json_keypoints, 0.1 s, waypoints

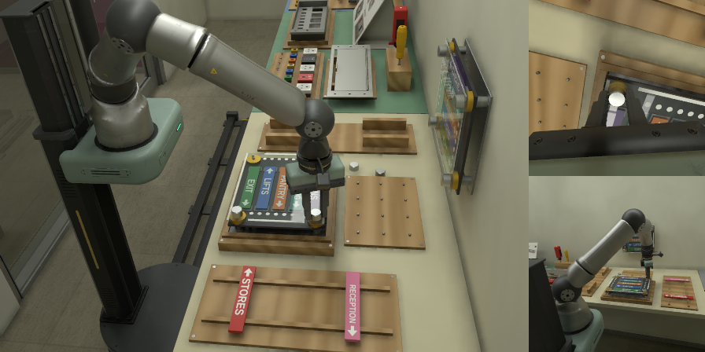R 549 -254 75, 0 0 -100, -95 -32 0, 24. Base. Camera 608 -1093 786, -15 79 -59, 99 14 -7
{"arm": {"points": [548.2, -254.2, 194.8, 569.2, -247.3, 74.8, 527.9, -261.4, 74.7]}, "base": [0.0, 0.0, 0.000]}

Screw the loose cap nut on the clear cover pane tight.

{"arm": {"points": [548.0, -252.9, 195.1, 557.8, -252.6, 75.1, 537.9, -254.0, 75.1]}, "base": [0.0, -0.3, 0.000]}
